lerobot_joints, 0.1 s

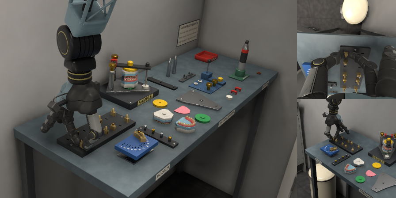R joints -60 85 -26 80 60 32 -16, 568 451 37, -3 -2 -100, 96 28 -3, 9, tips 0 -19 175, 30 114 166, 0 14 177, -30 118 162. Torso joints 860. Camera -159 841 589, 68 -57 -45, -60 -79 9
{"j1.pos": -59.6, "j2.pos": 85.0, "j3.pos": -26.0, "j4.pos": 80.4, "j5.pos": 60.0, "j6.pos": 31.5, "j7.pos": -16.1, "grip.pos": 6, "thumb_x.pos": 0.0, "thumb_y.pos": -18.7, "thumb_z.pos": 175.5, "index_x.pos": 30.3, "index_y.pos": 114.1, "index_z.pos": 166.0, "middle_x.pos": 0.0, "middle_y.pos": 13.9, "middle_z.pos": 177.2, "ring_x.pos": -30.3, "ring_y.pos": 118.2, "ring_z.pos": 162.4, "t1.pos": 859.7}

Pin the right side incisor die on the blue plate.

{"j1.pos": -59.7, "j2.pos": 84.4, "j3.pos": -26.1, "j4.pos": 81.0, "j5.pos": 59.8, "j6.pos": 31.6, "j7.pos": -16.1, "grip.pos": 0, "thumb_x.pos": 0.0, "thumb_y.pos": -7.2, "thumb_z.pos": 170.8, "index_x.pos": 30.3, "index_y.pos": 109.4, "index_z.pos": 168.8, "middle_x.pos": 0.0, "middle_y.pos": -3.3, "middle_z.pos": 169.6, "ring_x.pos": -30.3, "ring_y.pos": 110.0, "ring_z.pos": 168.5, "t1.pos": 859.7}
